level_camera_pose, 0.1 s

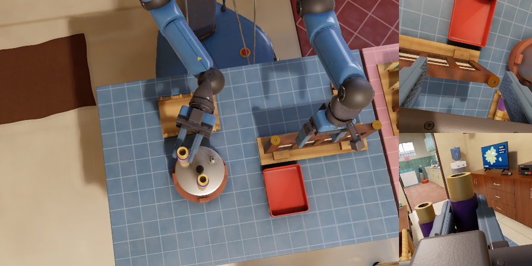R -40 1173 195, -33 -16 -93, -94 0 33, 30. L 317 1218 246, -17 95 -27, -96 -22 -19, 94. Camera 1485, 0 98 21, 100 0 0
R490793299467484407406500533030 L579804312483595473404478481094

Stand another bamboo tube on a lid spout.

R490795299467485407406500533001 L579805311
